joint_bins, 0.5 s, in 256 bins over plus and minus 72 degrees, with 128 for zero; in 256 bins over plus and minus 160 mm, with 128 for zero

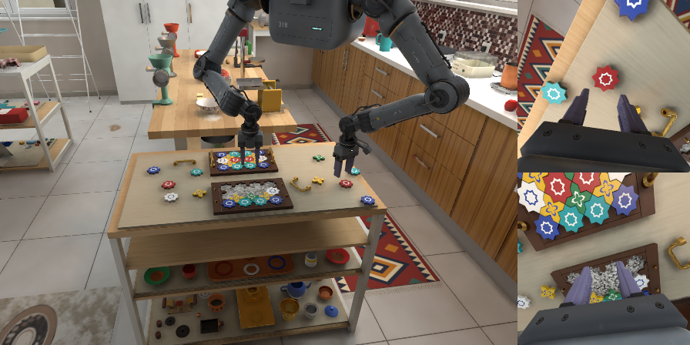R joints 20 28 -66 104 -83 -60 110, 241 -101 110, 0 0 -100, -62 78 0, 45. L joints 15 53 -113 116 7 -62 -13, 16 203 62, 0 0 -100, 94 -35 0, 52. Torso joints 607. Base. Camera 1217 621 785, -70 -49 -51, -58 81 2

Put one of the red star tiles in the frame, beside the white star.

128 128 128 128 128 128 128 122 127 128 129 125 128 131 129 141 128 128 128 128
